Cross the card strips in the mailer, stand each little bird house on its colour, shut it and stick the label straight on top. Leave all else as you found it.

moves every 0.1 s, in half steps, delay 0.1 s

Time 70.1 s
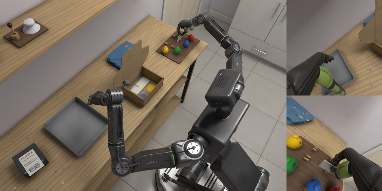C555 R576789585492600505419490558000t516540623i525552626m508553624r490543555l478542551e648760515 L458753408500600501579500439096t515512623i521394624m504394625r487393622l472396602e485755335

R501508497
R501508497
R499506498
R499506498
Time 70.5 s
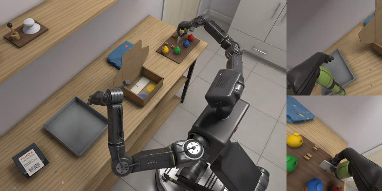C555 R576792585492600505419490558000t516540623i525552626m508553625r490543555l478542551e648760514 L458753408500600501579500439096t515512623i521394624m504394625r487393622l472396602e485755335

R501504497
R501496497
hold
hold
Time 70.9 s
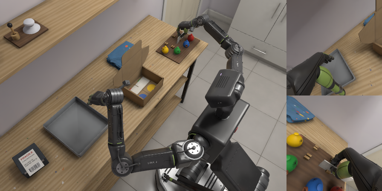C555 R576791585492600505419490558000t516540623i525552626m508553624r490543555l478542551e648761514 L458753408500600501580500439096t515512623i521394624m504394625r487393622l472396602e485755335

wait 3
Rt501507497i498496498m499495497
Rt499500500i500499500m500499500
Rt500498500i500502500m500502500
Rt500496500i501504500m500504500
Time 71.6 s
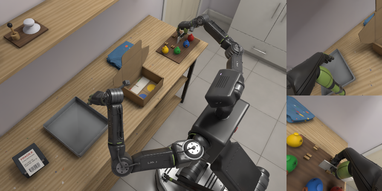C555 R576792585492600505419490558000t515539623i524553626m508553625r490543555l478542551e648761515 L458753408500600501579500439096t515512623i521394624m504394625r487393622l472396602e485755335

Rt500492500i502513500m500510499r500499502l500499501
Rt500491500i499510499m499509500r500496504l501497503
Rt500496501i499506500m499506501r500499505l500498504
Rr500499503l501498506
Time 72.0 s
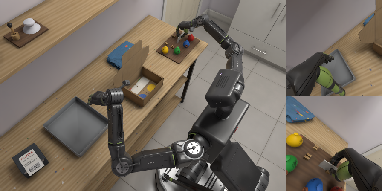C555 R576792585492600505419490558015t515532623i526563625m508561624r490542557l478541552e648761515 L458753408500600501579500439096t515512623i521394624m504394625r487393622l472396602e485755335

Rr500500506
Rl501500504
Rm499500500r500499505
Rr500500502l500500502
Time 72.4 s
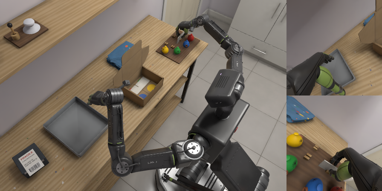C555 R576792585492600505419490558017t515531624i524563626m507563625r490540564l479539558e648761514 L458753408500600501579500439096t515512623i521394624m504394625r487393622l472396602e485755335

Rr500500501
hold
hold
hold
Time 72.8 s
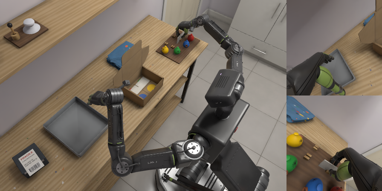C555 R576792585492600505419490558017t515531624i524563626m506563625r490540566l478539559e648761514 L458753408500600501580500439096t515512623i521394624m504394625r487393622l472396602e485755335

Li498500500m500512501r500507501l500501501
Li496500500m500543488r500533498l501518507
Li495500500m501559464r502562474l505549500
Lm502546454r502556453l507563474
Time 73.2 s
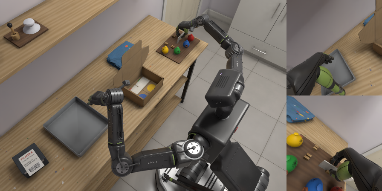C555 R576792585492600505419490558017t515531624i524563626m506563625r490540566l478539559e648761514 L458753408500600501579500439095t515512623i519394624m504409625r487403623l472399604e485755335

Li498500500m502522464r504533451l505545455
Lm501505484r502508471l503518458
Lm501502493l500500480
Lm500500495r500500494l501500494
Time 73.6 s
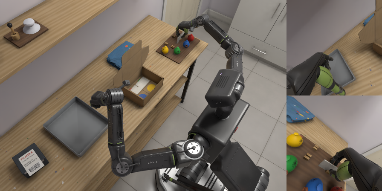C555 R576792585492600505419490558017t515531624i524563626m506563625r490540566l478539559e648761514 L458753408500600501580500439072t515512623i516395624m506456579r490460572l478461568e485755335

Ll501500497
R501488497 L508502506t500490501i499510501
R501468497 L522510524t500488501i499511501
R499456496t500496500i499503500m500503500 L537518545t500487501i500513501e496496526
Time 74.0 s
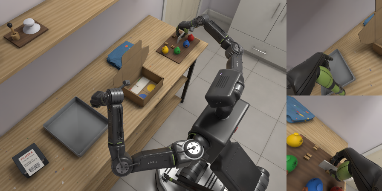C555 R576791585492600505419490558017t515531624i524563626m506563625r490540566l478539559e648760515 L459754409500600501580500439069t515511623i515397624m506456574r490460567l479461560e485755335

R497460490 L553524561t500490497i500510495e496490533
R492468475499498498500 L567528567t500494498i500506496e495496544
R485468452i500501500 L575530565t500495495i500504495e496494547
R477464432499498498500 L575530560t500493501i500506501m500500499r500500499l500500499e499482542
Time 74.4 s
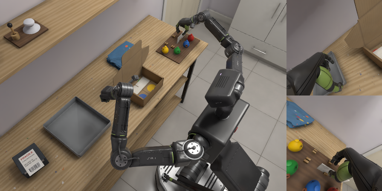C555 R575783583492600504419491558023t515528624i523566626m506566625r490540566l478539559e648758515 L470759421500600500580500439046t515495623i515413622m506456574r490460566l479461560e484754343

R472460417499496498500 L577528560t500500499i500501499m500501500r500499500e501478550
R470460411499494496500 L576530562t500500498e503478558
R470458411 L571530566500500500500t499502497m500500501e506488572
R468458410497496497500 L564530572t499500497e509498581
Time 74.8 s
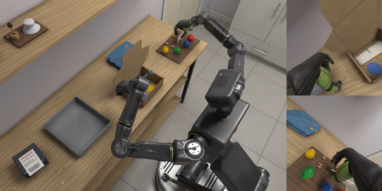C555 R569775566494600504417493555024t515527624i523566626m506566625r490540566l478539559e651757514 L487766436500600500580500439042t516492621i515415621m506457574r490460566l479461559e484750354

R468458410497496497500 L558530578t500500499l500500501e514500586
R468458410499496496500 L550530581
R468456410499494496500 L545528582r500501500
R468456410497494497500 L538526574
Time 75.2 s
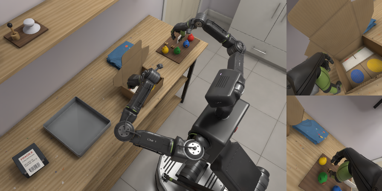C555 R562767547496600503416495553024t515527624i523566626m506566625r490540566l478539559e649754514 L500773453500600499580500440043t515492619i515414620m506456575r490459566l479461560e487750372

R468456410497496497500 L530522556
R468456410497496497500 L521522533
R470460411499496496500e457472503 L506530513
R473464420499496498500e465472501 L497540503
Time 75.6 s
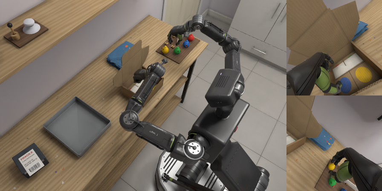C555 R555758527498600501414498550024t515527624i523566626m506566625r490540566l478539559e640750516 L507779466500600499580500440043t515492619i515414620m506456575r490460566l479461560e492752385

R479472439497498499500 L494548500
R486482462497498499500 L496548501
R495490483 L496542501
L498528501
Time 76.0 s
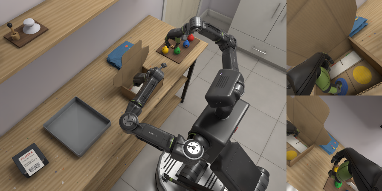C555 R550752514500600500413500549024t515527624i523566626m506566625r490540566l478539559e633745516 L506790467500600500580500440043t515492619i515414620m506456575r490460566l479461560e491757385

L499512498
hold
hold
hold
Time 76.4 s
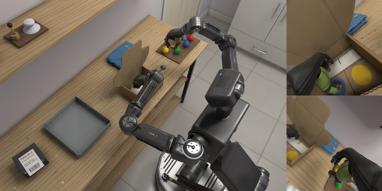C555 R550752513500600500413500549024t515527624i523566626m506566625r490540566l478539559e633745516 L505794468500600500580500440043t515492619i515414620m506456575r490460566l479461560e491760385

hold
hold
L499496496
hold
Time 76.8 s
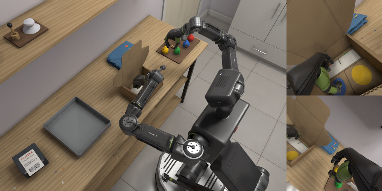C555 R550752514500600500413500549024t515527624i523566626m506566625r490540566l478539559e633745516 L505794468500600500580500440043t515492619i515414620m506456575r490460566l479461560e491760385

hold
hold
hold
hold
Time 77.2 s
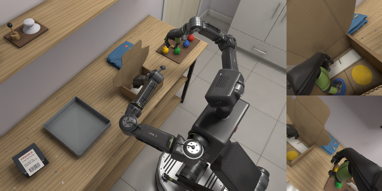C555 R550752514500600500413500549024t515527624i523566626m506566625r490540566l478539559e633745516 L505793468500600500580500440043t515492619i515414620m506456575r490460566l479461560e491760384

hold
hold
L497512499e500500500
L496526499500498500500
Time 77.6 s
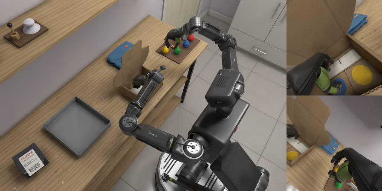C555 R550752514500600500413500549024t515527624i523566626m506566625r490540566l478539559e633745516 L505793468500600500580500440043t515492619i515414620m506456575r490460566l479461560e491760384

L494530500
L494528500500498500500
L497514499
hold
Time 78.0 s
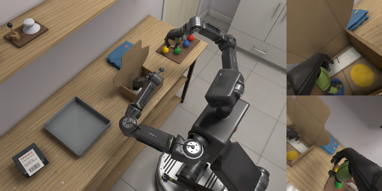C555 R550752514500600500413500549024t515527624i523566626m506566625r490540566l478539559e633745516 L504800468500600500580500441043t515492619i515414620m506456575r490460566l479461560e491762384

L501498497
hold
hold
L500500500
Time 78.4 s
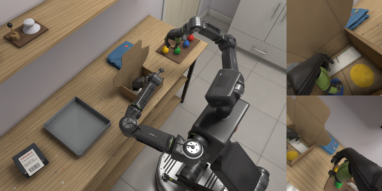C555 R550752514500600500413500549024t515527624i523566626m506566625r490540566l478539559e633745516 L504800468500600500581500441043t515492619i515414620m506456575r490460566l479461560e491763384

L500504500502500499500
L500506500
L499506498
L501498497
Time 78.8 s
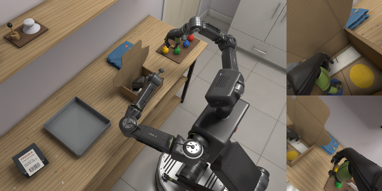C555 R550752514500600500413500549024t515527624i523566626m506566625r490540566l478539559e633745516 L504801469500600500580500441042t515492619i515414620m506456575r490460566l479461560e491764384

Li500499500
hold
hold
hold
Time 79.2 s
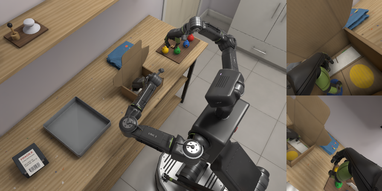C555 R550752514500600500413500549024t515527624i523566626m506566625r490540566l478539559e633745516 L504801469500600500581500441043t515492619i515414620m506456575r490460566l479461560e491764384

hold
L501498496
L503498495
L508498491
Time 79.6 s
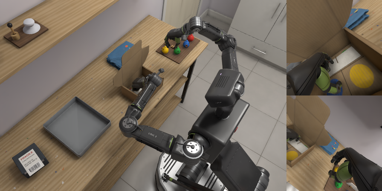C555 R550752514500600500413500549024t515527624i523566626m506566625r490540566l478539559e633745516 L504801469500600500581500441043t515492619i515414620m506456575r490460566l479461560e491764384

L513498488
L517498486
L519498486
L517498486
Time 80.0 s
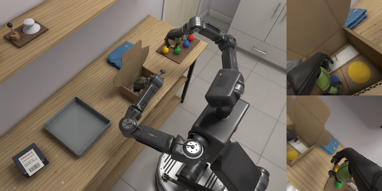C555 R550752514500600500413500549024t515527624i523566626m506566625r490540566l478539559e633745516 L507801467500600500581500441043t515492619i515413620m506456575r490460566l479461560e491764384

L513498488
L508496491
L503494497t500501501i500499501
L498488501
